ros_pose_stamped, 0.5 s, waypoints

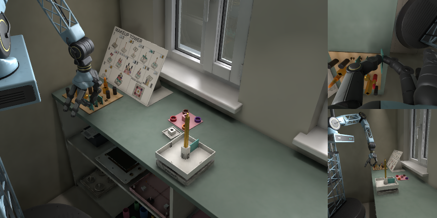R 387 300 86, 0 0 -100, -92 -38 0, 0, tips 0 -11 175, 30 112 167, 0 9 177, -30 112 167. Base. Camera 165 -1034 1009, 33 73 -59, 91 -41 0
pose: {position: {x: 0.3872, y: 0.2995, z: 0.0862}, orientation: {x: 0.831, y: -0.556, z: 0.000, w: 0.002}}
gripper: {position: 0.0000}
thumb: {thumb_x: 0.0000, thumb_y: -0.0112, thumb_z: 0.1748}
index: {index_x: 0.0303, index_y: 0.1125, index_z: 0.1668}
middle: {middle_x: 0.0000, middle_y: 0.0087, middle_z: 0.1768}
ring: {ring_x: -0.0303, ring_y: 0.1120, ring_z: 0.1670}
base: {forward: 0.0000, left: 0.0000, turn_left: 0.000}

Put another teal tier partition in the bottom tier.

pose: {position: {x: 0.3960, y: 0.1594, z: 0.1182}, orientation: {x: 0.832, y: -0.555, z: 0.001, w: 0.002}}
thumb: {thumb_x: 0.0000, thumb_y: 0.0058, thumb_z: 0.1665}
index: {index_x: 0.0303, index_y: 0.0993, index_z: 0.1750}
middle: {middle_x: 0.0000, middle_y: -0.0180, middle_z: 0.1624}
ring: {ring_x: -0.0303, ring_y: 0.0989, ring_z: 0.1751}
base: {forward: 0.0002, left: 0.0000, turn_left: 0.001}
